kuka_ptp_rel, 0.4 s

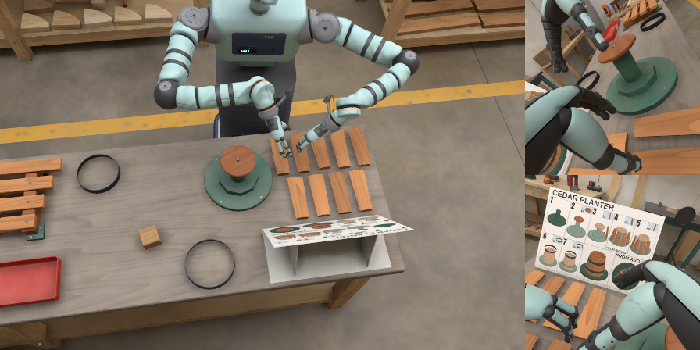R joints 94 36 -66 112 77 -88 139, 478 93 1045, 1 53 -85, 100 -5 -2, 81, tips 13 -11 103, 18 89 104, 3 90 105. L joints 57 79 -48 123 109 -53 19, 436 166 965, -10 -20 -97, -63 77 -10, 61, tips 12 -2 105, 18 -76 106, 4 -77 105. Torso joints 226. Base. Camera 1271 -78 2381, -45 5 -89, 3 100 4

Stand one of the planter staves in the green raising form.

L: PTP_REL {A1 2.83, A2 -8.18, A3 -3.26, A4 -1.11, A5 -0.33, A6 -6.55, A7 -8.76}
